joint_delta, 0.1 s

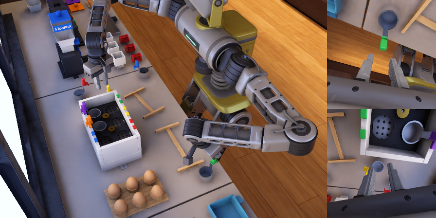R joints 103 37 -107 104 -82 79 -47, 435 -138 172, 1 0 -100, 93 37 1, 26. L joints 107 93 -119 134 -76 99 53, 179 326 142, -49 -10 -87, 20 -98 0, 33. Torso joints 405. Base. Camera 629 900 1070, -29 -64 -71, -91 41 0

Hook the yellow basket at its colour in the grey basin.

R506571483560486497641500 B500500500
